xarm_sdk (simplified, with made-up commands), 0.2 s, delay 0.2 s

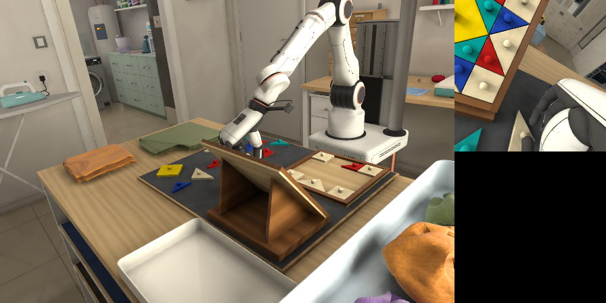R 696 60 42, -1 0 -100, 97 -26 -1, 10, tips 25 44 155, 25 90 157, 9 61 105, -14 57 94, -30 56 85. Base. Camera 1251 774 510, -53 -75 -40, -79 61 -10
arm.set_servo_cartesian([696.4, 60.5, 41.9, -179.5, 0.0, 74.9])
arm.set_gripper_position(64)
arm.move_thumb(24.7, 43.9, 155.0)
arm.move_index(24.8, 89.7, 156.6)
arm.move_middle(8.9, 61.2, 105.2)
arm.move_ring(-14.3, 57.1, 93.7)
arm.move_little(-30.2, 55.5, 84.6)
base.move(0.0, 0.0, 0.0)

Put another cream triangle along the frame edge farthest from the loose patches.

arm.set_servo_cartesian([698.6, 56.2, 34.3, -180.0, -0.1, 75.1])
arm.set_gripper_position(63)
arm.move_thumb(24.7, 44.0, 155.0)
arm.move_index(24.8, 89.4, 156.5)
arm.move_middle(8.8, 61.7, 104.9)
arm.move_ring(-14.2, 57.5, 93.3)
arm.move_little(-30.2, 55.4, 84.0)
base.move(0.0, -0.1, 0.0)
